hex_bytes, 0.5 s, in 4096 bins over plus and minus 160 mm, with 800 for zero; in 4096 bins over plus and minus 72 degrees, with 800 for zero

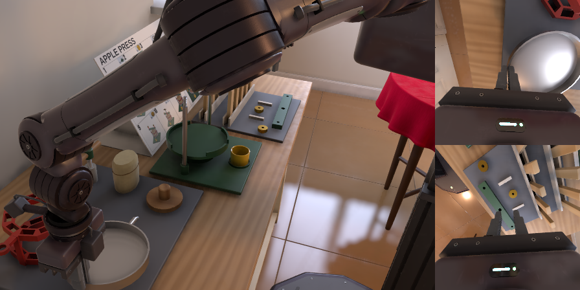R 190 483 1202, 0 100 0, -73 0 69, 24. L -202 579 453, 0 100 -1, 29 1 96, 3. Base. Camera 663, 3 55 84, 100 -5 0

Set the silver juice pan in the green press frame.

7FF801801800800800C81866B5732980780594EFFF800800800
